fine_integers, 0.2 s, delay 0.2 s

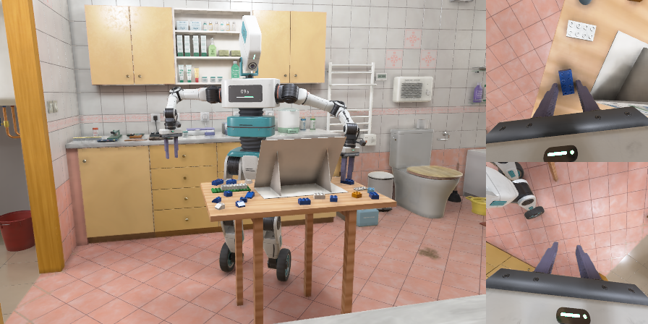R 237 -444 106, 0 0 -100, 83 -55 0, 46. L 188 575 28, 7 -4 -100, 85 -51 8, 46. Base. Camera 2053 667 475, -92 -33 -19, -34 94 -1
23651,-44447,10551,27691,14817,54,4610,18753,57512,2808,26719,15084,623,4598,0,0,0

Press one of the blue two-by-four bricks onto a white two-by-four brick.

23646,-44452,10549,27690,14816,55,4610,18803,57421,1843,26719,15088,620,598,-1,-1,-2
